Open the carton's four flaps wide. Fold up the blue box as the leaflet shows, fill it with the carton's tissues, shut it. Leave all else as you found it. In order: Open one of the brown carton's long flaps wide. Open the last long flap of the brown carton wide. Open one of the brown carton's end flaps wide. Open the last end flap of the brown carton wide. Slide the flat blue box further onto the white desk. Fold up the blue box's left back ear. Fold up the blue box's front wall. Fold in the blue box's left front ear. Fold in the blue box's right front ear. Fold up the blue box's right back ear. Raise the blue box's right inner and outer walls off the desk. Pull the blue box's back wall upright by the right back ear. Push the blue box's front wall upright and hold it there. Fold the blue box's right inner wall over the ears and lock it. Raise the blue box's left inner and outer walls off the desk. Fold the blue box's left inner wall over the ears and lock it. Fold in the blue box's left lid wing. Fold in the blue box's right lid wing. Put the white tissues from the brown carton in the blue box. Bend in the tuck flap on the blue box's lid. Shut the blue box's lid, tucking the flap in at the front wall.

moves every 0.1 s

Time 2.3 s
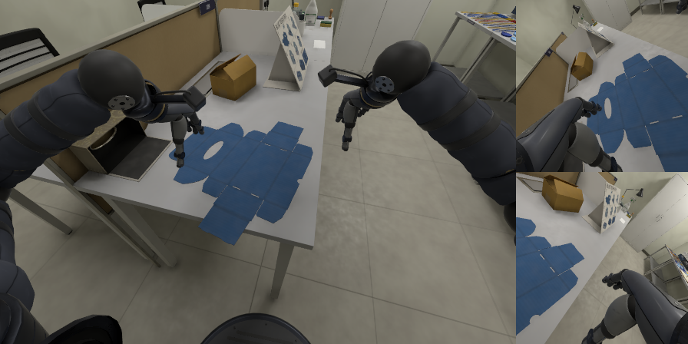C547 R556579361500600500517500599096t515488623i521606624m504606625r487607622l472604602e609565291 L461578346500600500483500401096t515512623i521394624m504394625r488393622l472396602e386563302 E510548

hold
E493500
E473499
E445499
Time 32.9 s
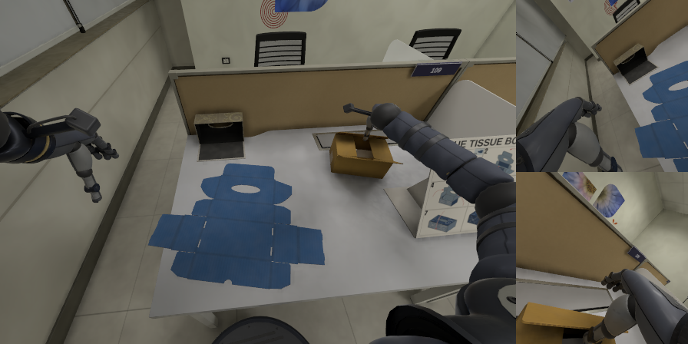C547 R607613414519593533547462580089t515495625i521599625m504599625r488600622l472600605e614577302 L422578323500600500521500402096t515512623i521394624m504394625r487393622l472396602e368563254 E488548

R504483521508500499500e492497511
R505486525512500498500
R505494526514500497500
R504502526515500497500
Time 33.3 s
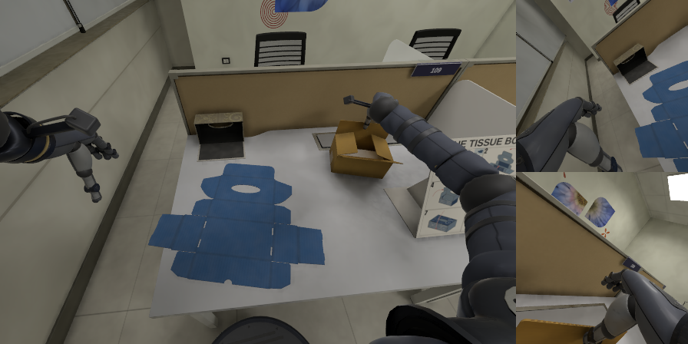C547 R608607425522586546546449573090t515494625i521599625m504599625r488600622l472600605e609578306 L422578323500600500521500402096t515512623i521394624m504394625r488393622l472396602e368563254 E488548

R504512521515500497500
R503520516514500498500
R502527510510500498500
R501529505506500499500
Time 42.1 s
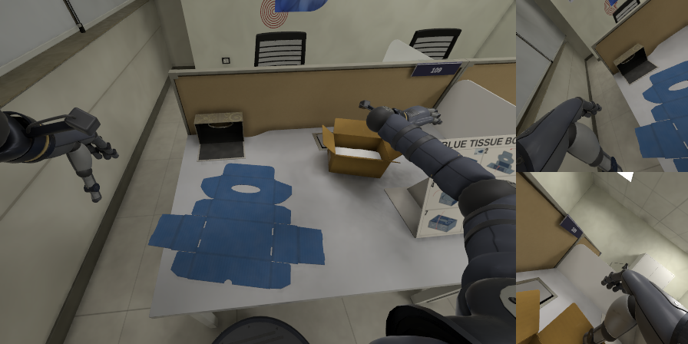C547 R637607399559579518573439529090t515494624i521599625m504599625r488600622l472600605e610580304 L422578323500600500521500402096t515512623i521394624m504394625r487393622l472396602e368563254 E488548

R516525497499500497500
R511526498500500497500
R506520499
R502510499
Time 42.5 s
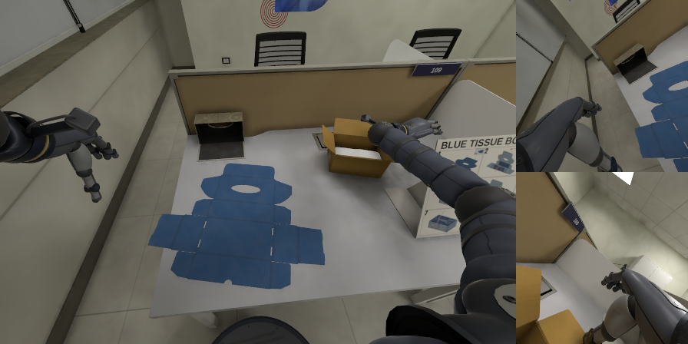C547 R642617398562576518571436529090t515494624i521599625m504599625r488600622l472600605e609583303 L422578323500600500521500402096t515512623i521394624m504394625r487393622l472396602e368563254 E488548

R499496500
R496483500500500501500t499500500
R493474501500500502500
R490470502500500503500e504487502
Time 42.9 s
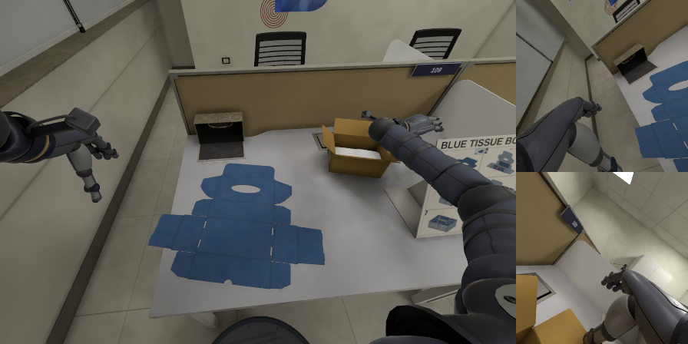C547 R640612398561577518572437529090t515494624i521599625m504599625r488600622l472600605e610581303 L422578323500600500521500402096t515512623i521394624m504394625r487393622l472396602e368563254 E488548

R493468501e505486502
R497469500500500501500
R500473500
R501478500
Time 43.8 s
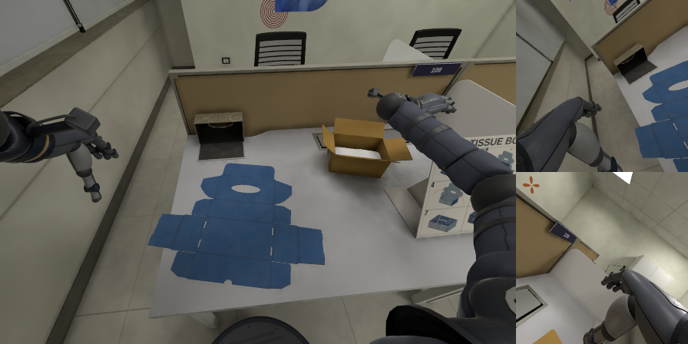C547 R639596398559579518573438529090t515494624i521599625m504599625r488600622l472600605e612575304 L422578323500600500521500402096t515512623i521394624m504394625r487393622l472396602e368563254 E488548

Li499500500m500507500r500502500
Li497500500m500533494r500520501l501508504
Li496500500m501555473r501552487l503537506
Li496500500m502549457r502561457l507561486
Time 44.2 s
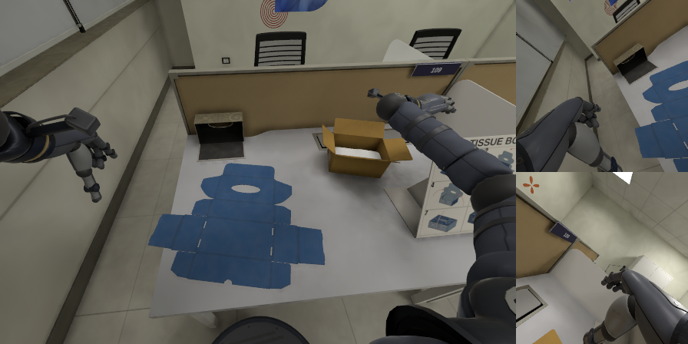C547 R639596398559579518573438529090t515494624i521599625m504599625r488600622l472600605e612575304 L422578323500600500521500402079t515512623i518395624m504442607r488435615l474423609e368563254 E488548

Li497500500m502525462r502539448l506551460
Lm501507480r502512463l504524457
Lm500502493r501501489l500503476
Lm500501495r500500498l500500492
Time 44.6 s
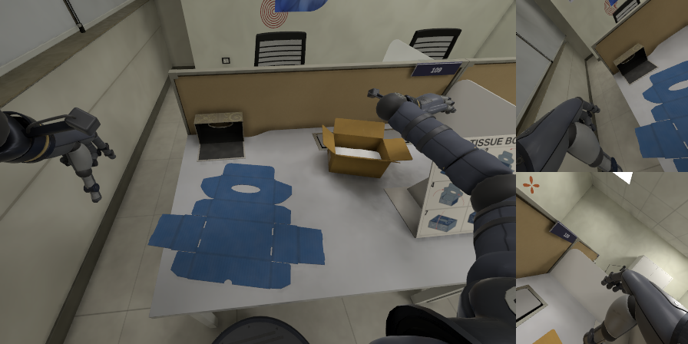C547 R639596398559579518573438529090t515494624i521599625m504599625r488600622l472600605e612575304 L422578323500600500521500402071t515512623i515396624m506457578r490460569l479461564e368563254 E488548

Lm500500496r500500498
Rt500499500i499501500m500494500r500498500 Lr500499497l500500496
Rt500497500i497503500m500472493r500481499l501492503 Lr500500498l500499497
Rt501495499i496505499m501451472r501452483l504466504 Lr500500499l501500498
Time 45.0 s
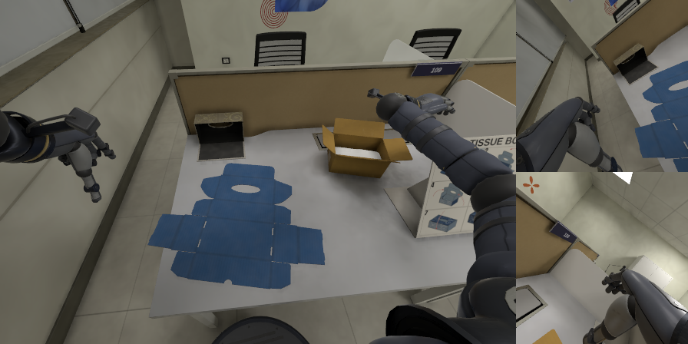C547 R639596398559579518573438529083t514492624i519602625m504578621r488586621l473594607e612575304 L422578323500600500521500402071t515512623i515396624m506456574r490460567l478461560e368563254 E488548

Rt501495499i496505499m502456457r502446458l507443484 Ll500500499
Ri497503499m502477461r502467452l506452459
Rm501493482r501489468l502478454
Rm500498493r501499489l501497475
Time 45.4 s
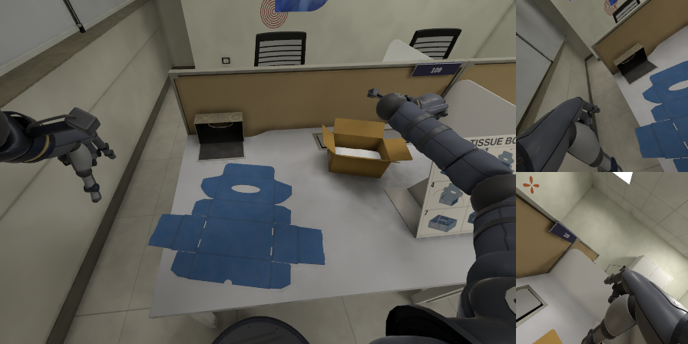C547 R639596398559579518573438529072t515488623i515606624m506543578r490540571l479538565e612575304 L422578323500600500521500402071t515512623i515396624m506456574r490460566l478461560e368563254 E488548

Rm500500496r500500498l500501491
R498500499500499500500t500504501i500496501r500500496l500501497 Lt500496501i500504501
R488501497499495500500 L500502503500502500500t500488501i500512501
R476502494497490500500t500505501i500495501r500500497 L500504506500504500500t500488501i500512500
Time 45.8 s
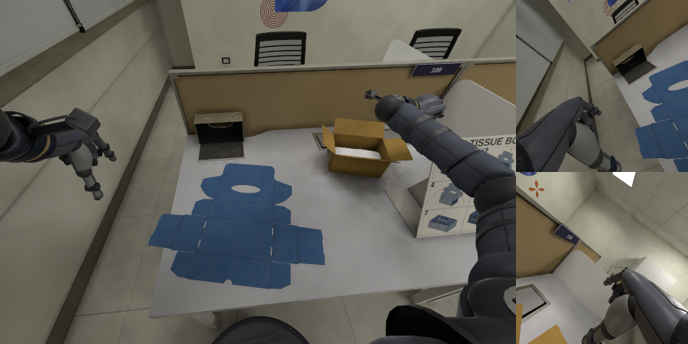C547 R635596398558579520571439534066t515492624i515602625m506544575r490540567l478539560e613575303 L422579324500600500519500402058t515504624i515406626m506456574r490460566l478461560e368563254 E488548

R467503491495486499500t500506501i500494501 L500506508501506500500t500489499i500508498
R462504490494483499500t500514503i500485503m500500498r500500497l501500498 L500508510501507500500t500490493i500510487
R460503490493482499500t500503501i500496501m500500499r500500499l501500500e511494489 L500509512501508499500t500488486i500512483
R460503490493482500500t500509501i500491501m500500498r500500498l500500498 L501510513501509499500t501489485i501508486
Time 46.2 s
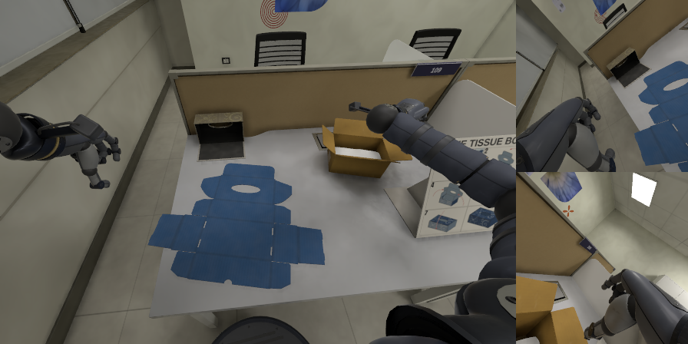C547 R618597394554580527559441556052t516500626i515592627m506544573r490540565l479539559e618574297 L422582329501600501508501400034t516488614i516422611m506456574r490460566l478461560e369565253 E488548

R460504491494483500500t500515500i501486500m500500497r500500497l500500497 L501510513501509500500t500496491
R460504490494483499500t500520500i501480500m500500497 L501510512501508500500t500498497i499500500
R460504491493482499500t499489498i499513498m500500503r500500502l500500502 L500509513501508500500t500492497i501507498m500500498r500500498l501499498
R460503491493482500500i499520498r500500502l500500502 L500509513501509499500t500497500i501503498m500500499r500500499l501500499
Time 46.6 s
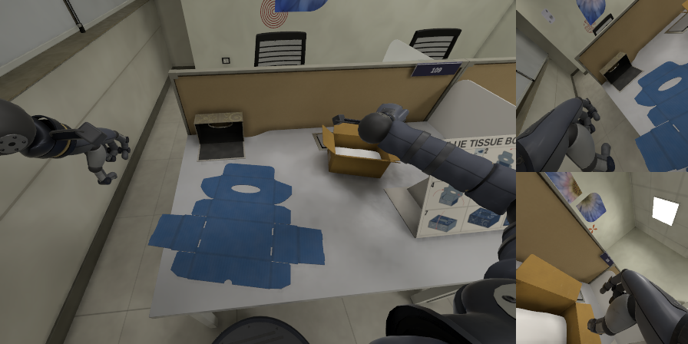C547 R601599390547582532541447574043t515507626i515587627m506544573r490540564l478539558e621574294 L422586334501600502496502400025t516481607i516426607m506456573r490460565l479461559e369568254 E488548

R460503490494483500500t500483498m500500503r500500502 L501509513501509499500t500493498i501507497m500500497r500500497l501500498
R460503490494482500500r500500501l501500501 L501509512501508500500t500503500i499496501m500500501r500500501l500500501
R460504491494482500500e501496500 L501509513501508500500
R460503491494482500500 L500510513501508500500
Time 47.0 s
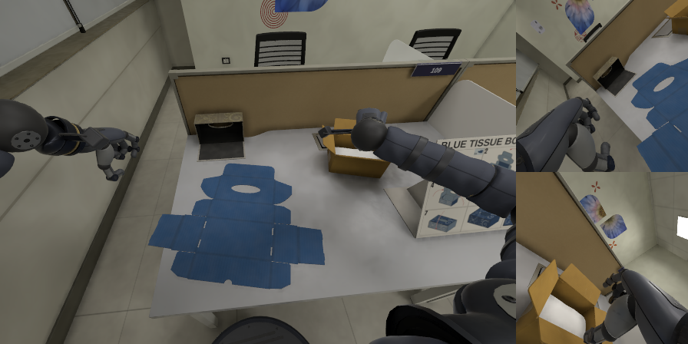C547 R583601386539585536519454587059t515497624i515597625m506544574r490540566l479539559e621573294 L423591340501600502483503402027t516482607i516424608m506456574r490460566l479461559e370570255 E488548

R460503491494483499500 L500510513501509500500
R460504491493483499500 L500510512501509499500
R460503491493482500500 L501509513501508499500
R461503491494482500500 L501509513501508500500
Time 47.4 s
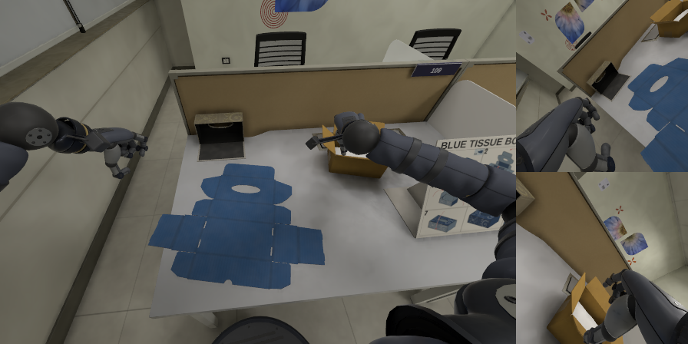C547 R566603382530588537495463593059t515496624i515597625m506544574r490540566l479539559e620574295 L423595346503600503470504405028t516483607i516423608m506456574r490460566l479461559e372572257 E488548

R461503491494482500500 L501509512501509500500
R460504491494482500500 L501509512500509500500
R460504491494483499500e491501511 L500510513500508500500
R460504491494483499500e490499513 L500510513501508499500
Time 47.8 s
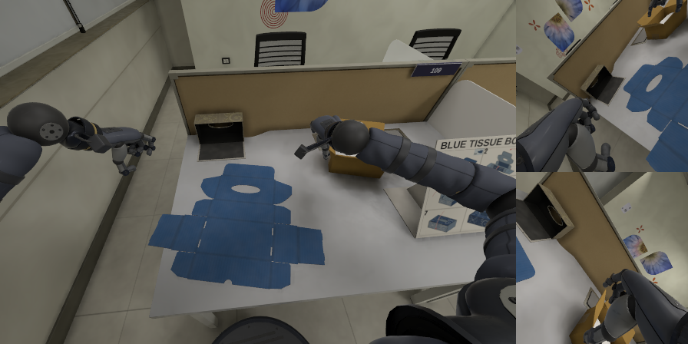C547 R548604378522591536471471591059t515496624i515597625m506544574r490540566l479539559e616575299 L423599351503600503458504409028t516483607i516423608m506456574r490460566l479461559e374574261 E488548

R460503492494482500500e488501513 L500510513501509499500
R460503491493482500500 L500509513501509500500
R460503491493482500500 L501508513501508500500
R460504492494482500500 L501509513501508500500
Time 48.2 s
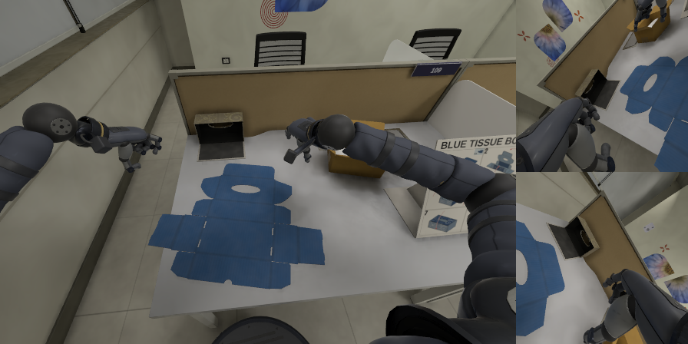C547 R530606374514594531447480582059t515496624i515597625m506544574r490540566l479539559e611576305 L423603357504600504447505415028t516483607i516423608m506456574r490460566l479461559e377576265 E488548

R460503492494483499500 L500510513501509500500
R460503491494483499500 L500510512501509500500
R460503491494482500500 L500509512501508500500
R460504492494482500500 L501509513501508499500
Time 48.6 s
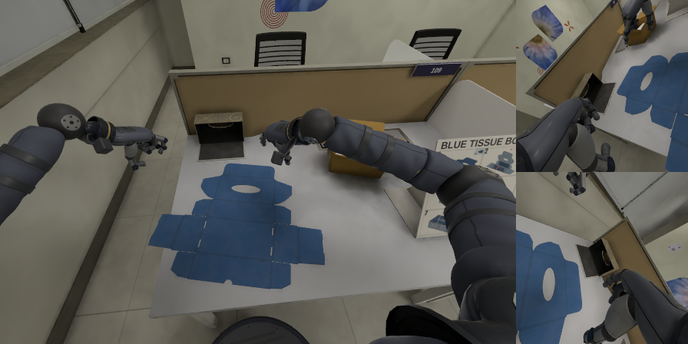C547 R513607370507596526427488567059t515496624i515597625m506544574r490540566l479539559e602578312 L424607362505600504436506423028t516483607i516423608m506456574r490460566l479461559e380578269 E488548

R460503492494483500500 L501509513501508499500
R460503492494483499500 L500509513501509500500
R460503492494482499500e471497517 L500509513501509500500
R459503492493482500500e470497516 L501509513500508500500
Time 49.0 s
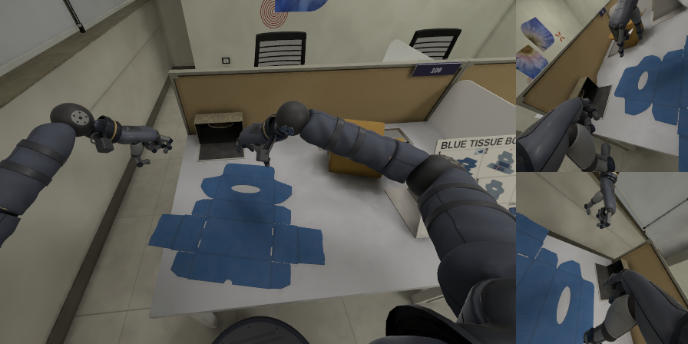C547 R495609367503598518412494546059t515496624i515597625m506544574r490540566l479539559e590578319 L424611368506600504427507432028t516483607i516423608m506456574r490460566l479461559e385579275 E488548

R460503492493483500500e468499514 L501509513500508500500
R460504491494483500500e466500513 L501509513501508500500
R460504491494482500500 L500509512501508500500
R459504491494482500500 L500508511501508500500
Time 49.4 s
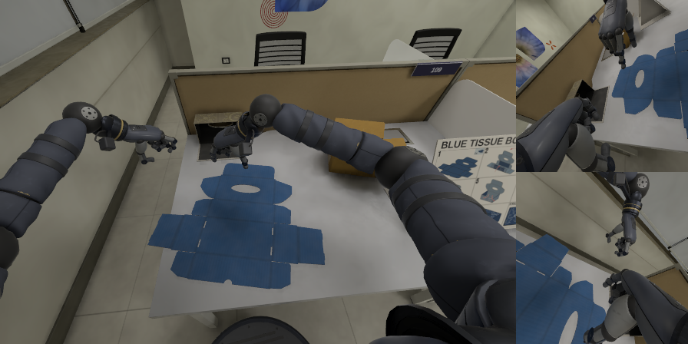C547 R477611363500600508402498522059t515496624i515597625m506544574r490540566l479539559e575577325 L424615373507600504419508442028t516483607i516423608m506456574r490460566l479461559e391579281 E488548

R460503492494483499500 L500507510501507500500
R462503492495484499500 L500506508500505500500
R469502494496487500500 L500504506500504500500
R477502495497490500500 L501503504501503500500
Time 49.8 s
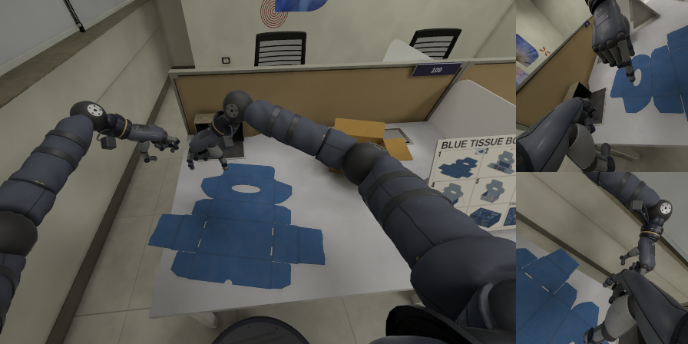C547 R463612360500600501400500500059t515496624i515597625m506544574r490540566l479539559e558577328 L424618377508600504415509448028t516483607i516423608m506456574r490460566l479461559e397578287 E488548

R488501497498495500500 L501502502
L501501501500501500500
hold
hold
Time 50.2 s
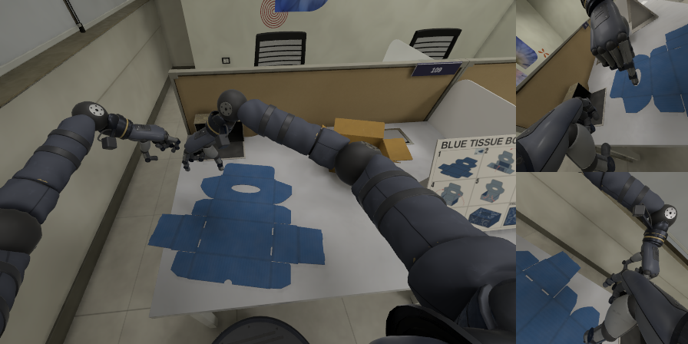C547 R460612359500600500400500498059t515496624i515597625m506544574r490540566l479539559e554577328 L424618377508600504414509449028t516483607i516423608m506456574r490460566l479461559e398578288 E488548

B499500499
B492500493
B478500481
B462501468
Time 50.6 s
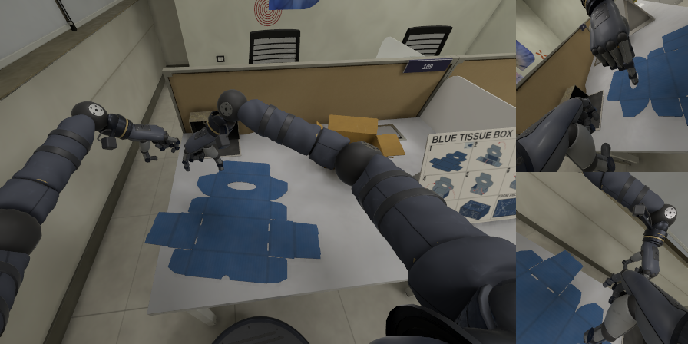C548 R461613358501600499400501498059t515496624i515597625m506544574r490540566l479539559e554577328 L425619376508600504414509449028t516483607i516423608m506456574r490460566l479461559e398578286 E488548

R504496495 L504495495 B451502458
B446502454
B445502455
B449502459
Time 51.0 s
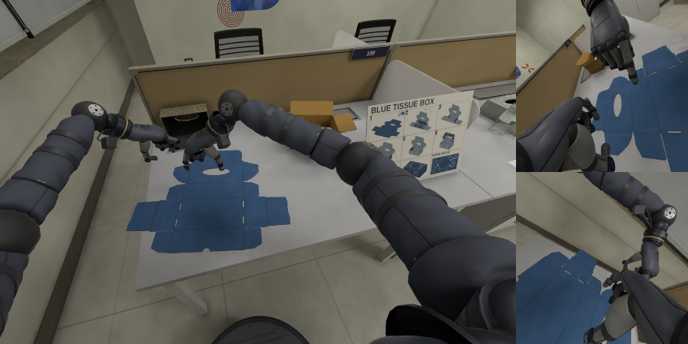C547 R460611360500600501400500498059t515496624i515597625m506544574r490540566l479539559e551577333 L424617378507600505414509449028t516483607i516423608m506456574r490460566l479461559e395578290 E488548

B460501466
R498504505 B474501479
hold
R498501501 L498501501
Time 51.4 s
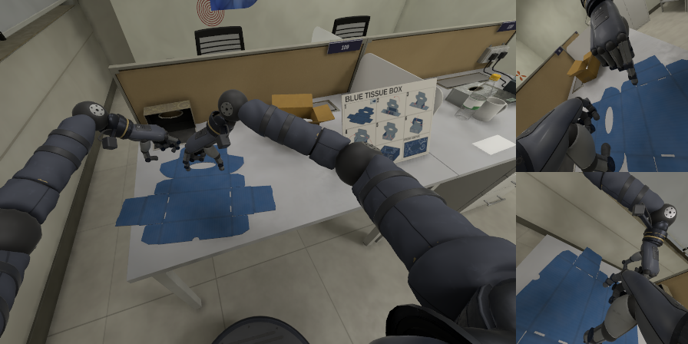C547 R460612360500600500400500498059t515496624i515597625m506544574r490540566l479539559e554577328 L424617377507600505414509449028t516483607i516423608m506456574r490460566l479461559e397578288 E488548

hold
hold
hold
L501498498
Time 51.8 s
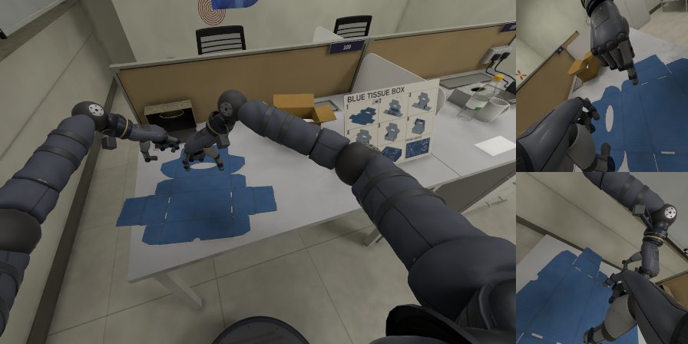C547 R460612359500600500400500498059t515496624i515597625m506544574r490540566l479539559e554577328 L424618377508600504414509449028t516483607i516423608m506456574r490460566l479461559e397578288 E488548

hold
hold
hold
hold
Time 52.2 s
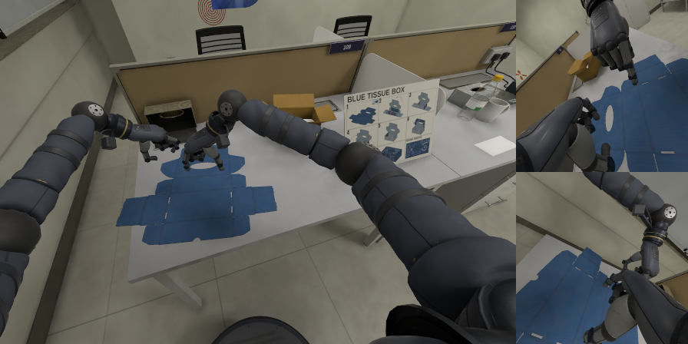C547 R461612359500600500400500498059t515496624i515597625m506544574r490540566l479539559e554577328 L424618377508600504414509449028t516483607i516423608m506456574r490460566l479461559e398578287 E488548

R497515498 L501513500
R493531497 L502528501
R494542498 L501539502
R497543500 L500539502
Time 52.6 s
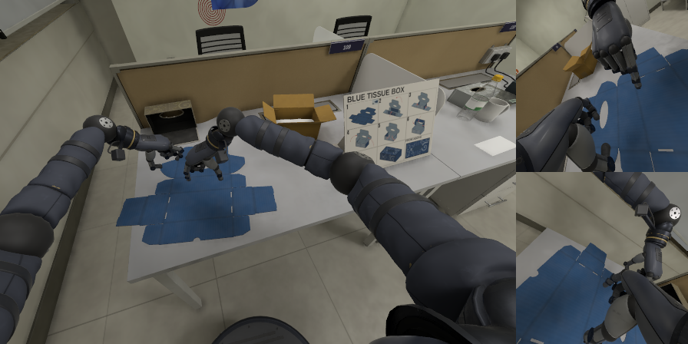C547 R459626358500600500400500498059t515496624i515597625m506544574r490540566l479539559e553582326 L425630377508600504414509449028t516483607i516423608m506456574r490460566l479461559e400581288 E488548

R500538500 L501534500
R501529500 L501525499
R501516500 L500513499
L500504500
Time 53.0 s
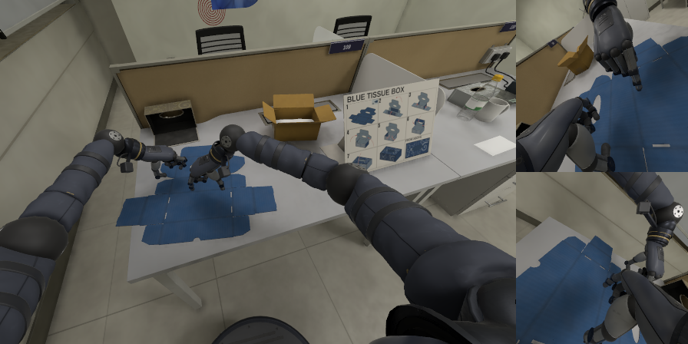C547 R458636358500600500400500498059t515496624i515597625m506544574r490540566l479539559e551588323 L425639377508600504414509449028t516483607i516423608m506456574r490460566l479461559e404585288 E488548

hold
hold
R500500500
hold
R500505500 L500501500
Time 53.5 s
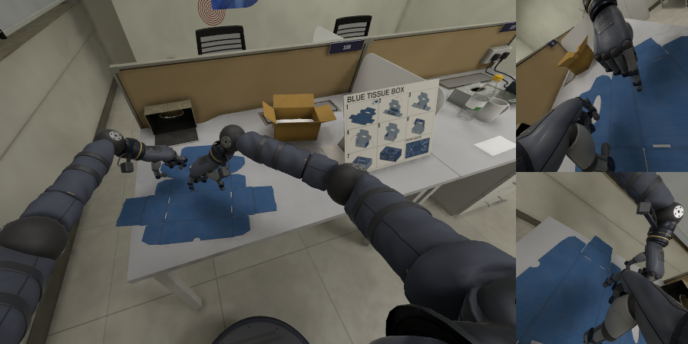C547 R458636359500600500400500498059t515496624i515597625m506544574r490540566l479539559e551588323 L425639378508600504414509449028t516483607i516423608m506456574r490460566l479461559e404585288 E488548

R501515499 L500502500
R501522499 L500503500
R501521499 L500504500
R500517500 L500504500
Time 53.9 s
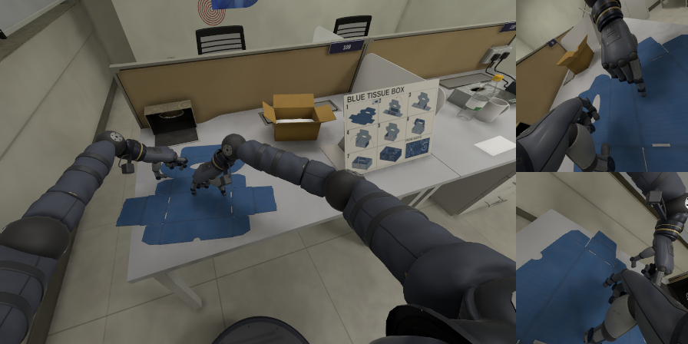C547 R459644358500600500400500498059t515496624i515597625m506544574r490540566l479539559e550591321 L425641378508600504414509449028t516483607i516423608m506456574r490460566l479461559e404585289 E488548

R500513499 L500504500
R500510500 L500504500
R501510500e500501499 L500504499
R501511500 L500503500
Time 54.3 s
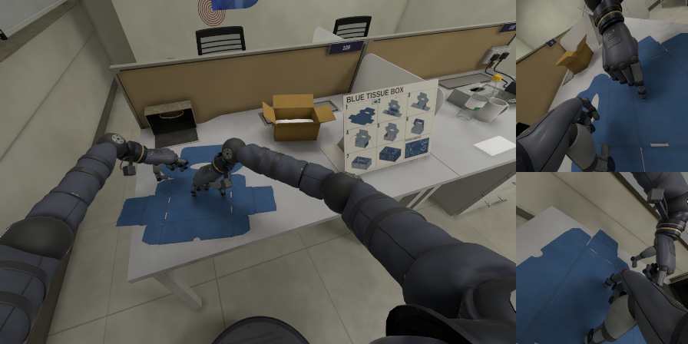C547 R458647359499600500400499498060t515495624i515596625m506544574r490540566l479539559e549592321 L425642378508600504414509449028t516483607i516423608m506456574r490460566l479461559e405586290 E488548

hold
Ri500502500
R502512500
Rt500502501
Ri500503500
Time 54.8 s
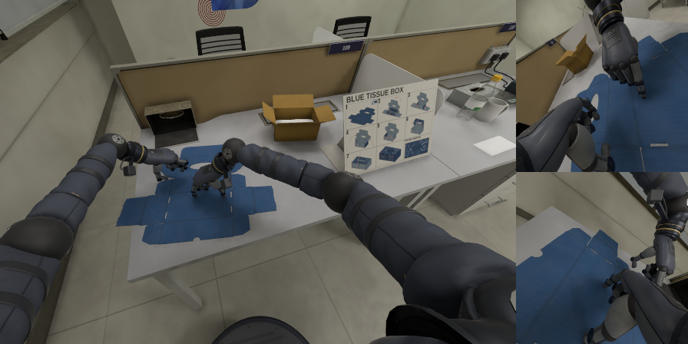C547 R458647359499600500400499498059t515495624i515596626m506544574r490540566l479539559e549592322 L425642378507600505414509449028t516483607i516423608m506456574r490460566l479461559e405586290 E488548

Rt500503500
Rt500502500i500502499 L498502503
Rt500507501i500494500m500500499 L498503503
Rt500514502i500486501m500500497r500500497l500500497
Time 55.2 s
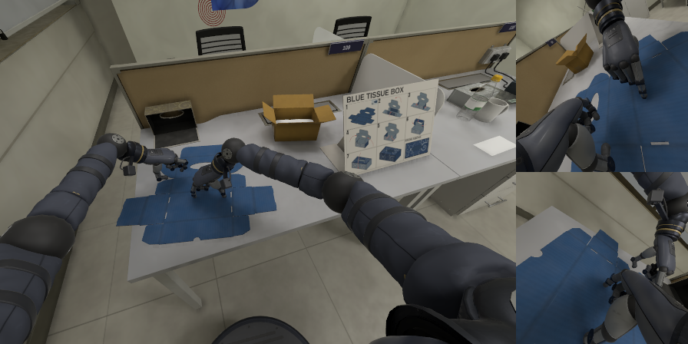C547 R458647359499600500400499498061t515494624i515598625m506544574r490540566l479539559e549592322 L424643378508600504414509449028t516483607i516423608m506456574r490460566l479461559e406586290 E488548

Rt501515502i501486502
Rt501512502i501490502m500500497r500500497
R504511501t501508501i501494501m500500497r500500497l501501498
R510511503t500506501i500495501m500500497l500501498 L499502501
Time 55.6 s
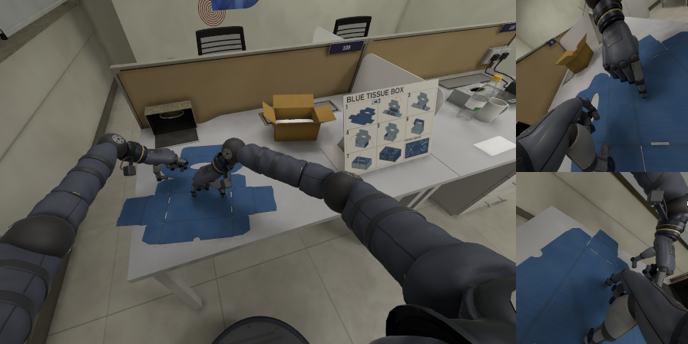C547 R458647359500600500400500497060t515496624i515597625m506544570r490540561l479540555e549592322 L424643378508600505414509449028t516483607i516423608m506456574r490460566l479461559e406586290 E488548

R519511506i500496501m500500497r500501498 L499504501
R526511509t499503501i500497501 L500505501
R530511511t498496500i501500500m500500501r500501500l500500501 L501505502
R532511511r500501502l501499502 L501504502
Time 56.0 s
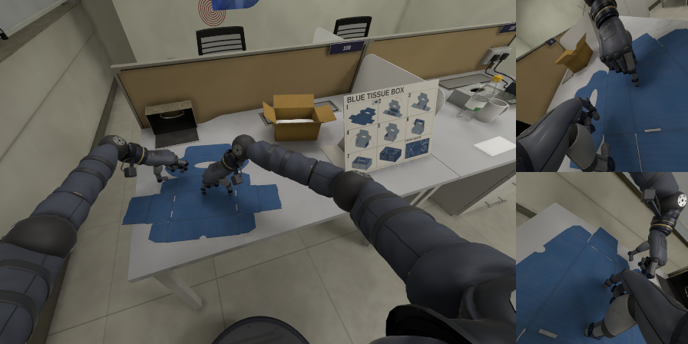C547 R467646362501600500400501498051t517504626i515595626m506544568r490541561l478540555e555592322 L424644378508600504414509449028t516483607i516423608m506456574r490460566l479461559e407586290 E488548

R531511510t498494499i500501500m500500503r500500502 L501504502
R528511509r500500502 L500505501
R525510508m500500502r500500502l500500501 L500505501
R516511505t498496499i500498500 L500505501
